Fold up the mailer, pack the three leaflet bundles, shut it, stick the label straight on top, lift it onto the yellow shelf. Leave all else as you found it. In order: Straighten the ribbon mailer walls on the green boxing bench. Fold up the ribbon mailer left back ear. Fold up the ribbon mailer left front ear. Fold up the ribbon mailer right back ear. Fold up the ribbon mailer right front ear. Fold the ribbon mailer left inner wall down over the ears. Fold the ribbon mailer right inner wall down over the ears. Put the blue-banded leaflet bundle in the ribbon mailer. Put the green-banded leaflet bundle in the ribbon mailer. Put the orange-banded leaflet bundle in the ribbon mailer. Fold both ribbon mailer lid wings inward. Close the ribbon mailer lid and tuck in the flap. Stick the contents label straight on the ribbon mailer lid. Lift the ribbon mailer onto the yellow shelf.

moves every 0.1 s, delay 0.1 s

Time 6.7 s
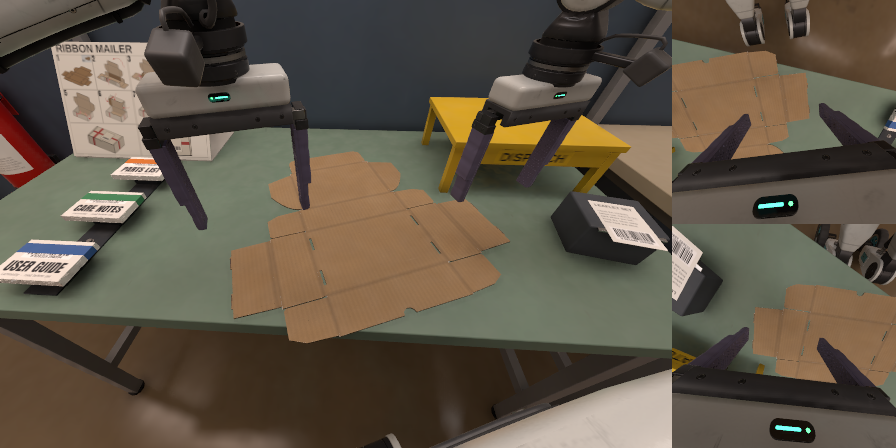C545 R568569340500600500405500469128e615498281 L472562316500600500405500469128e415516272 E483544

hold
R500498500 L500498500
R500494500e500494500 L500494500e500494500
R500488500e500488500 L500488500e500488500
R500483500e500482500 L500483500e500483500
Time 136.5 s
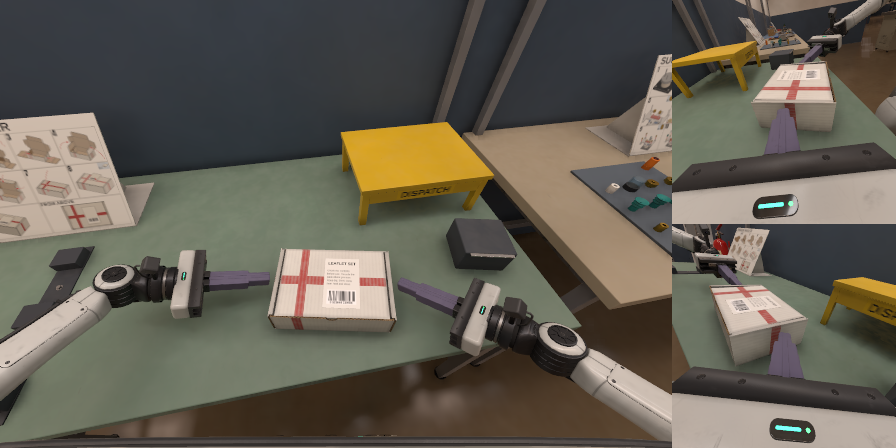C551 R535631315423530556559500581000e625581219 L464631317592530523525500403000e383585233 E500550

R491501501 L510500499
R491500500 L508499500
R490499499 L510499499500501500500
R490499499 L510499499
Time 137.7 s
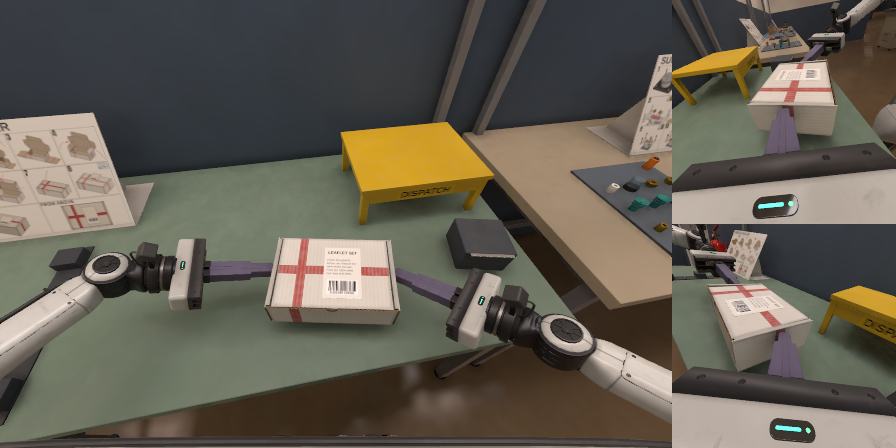C551 R532620316425532558560499580000e630573226 L467619317592532524525500403000e380581233 E500550

hold
hold
L509497497
R492494499 L510494498
R497478508500499502500 L515479506500500498500
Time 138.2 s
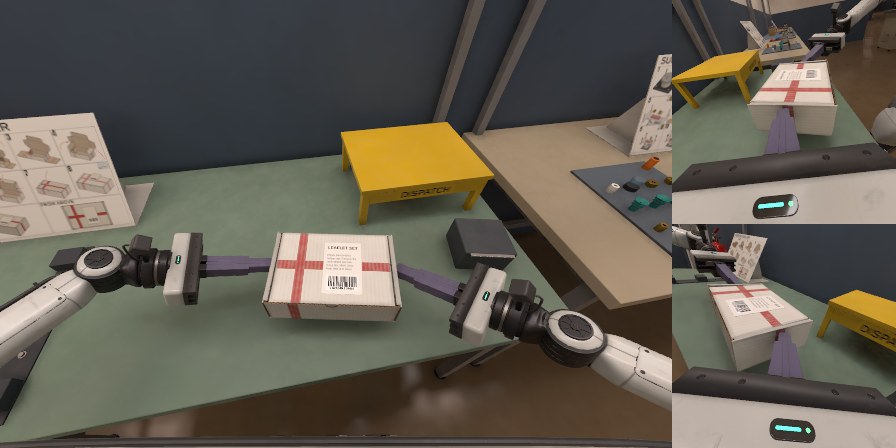C551 R532617316425532557560499580000e632569228 L467616318592532524525500403000e378579233 E500550

R503461517500500502500 L520463515500499499500e498492518
R506457521500501501500 L523458519500498499500
R506460523500501501500 L524460521500498499500
R508462527500502501500 L526463523500497498500
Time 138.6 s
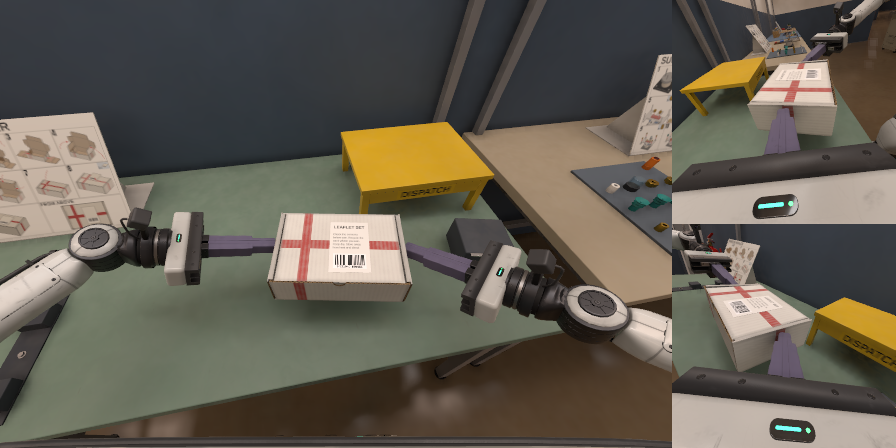C551 R536605323426532560563499578000e636558234 L471604324591532527528500404000e377576238 E500550

R511466531500502502500 L528466527500496498500
R514472537500503502500 L531473530500496499500
R515481539500503501500e497499516 L532481534500495499500
R515488541500504501500e495508517 L532489536500494499500
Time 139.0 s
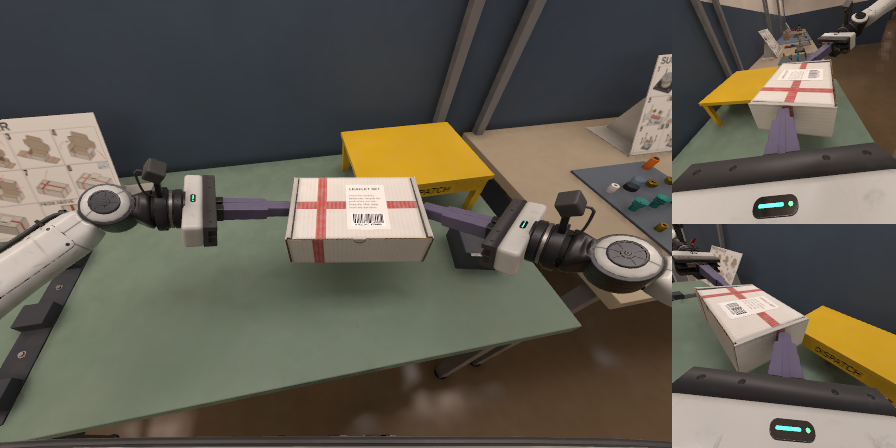C551 R544591338430531564568500573000e638547240 L479591337589532533534500406000e381575250 E500550

R516495542500504501500e493513519 L533494537500494499500
R516497544501504501500 L534496538500494498500
R516498544501504501500 L534497539500494498500
R516498544500504501500 L534498538500494499500
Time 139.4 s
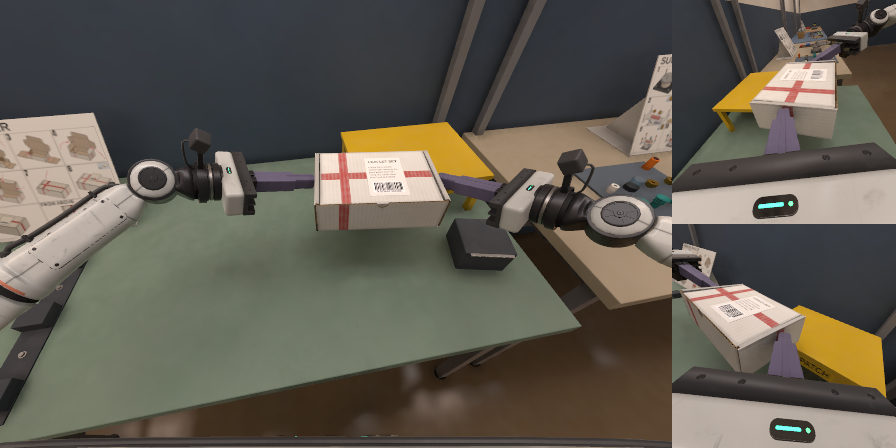C551 R555589357436531570574500567000e635551247 L489589354585532541543500410000e390577264 E500550

R516498544500504501500 L534498538500494499500
R516498543500504501500 L534498538500494499500
R516498543500504501500 L534497539501494500500
R516498544500504500500 L534497539501494500500
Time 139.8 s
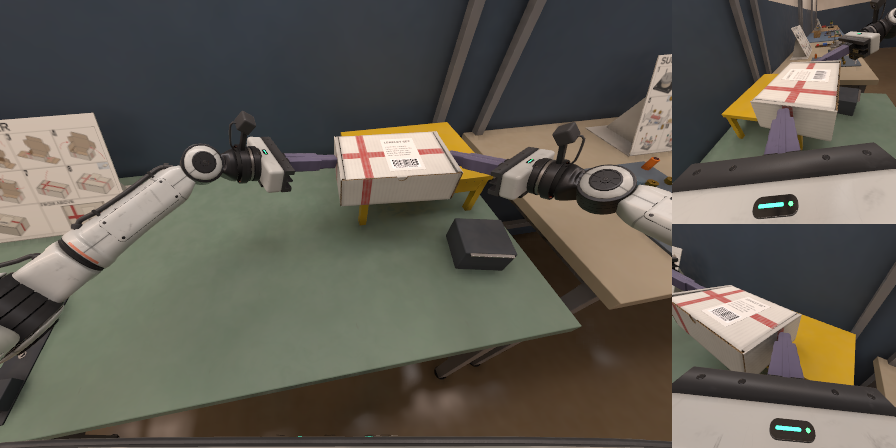C551 R566589377443531576580500560000e630556256 L500589371581532549552499415000e403577276 E500550

R516499544500504500500 L534497539500494499500e541490526
R515498544500504501500 L534497539500494499500
R515498544501504501500 L533496538501494499500
R512500540501503501500 L531499534501495499500
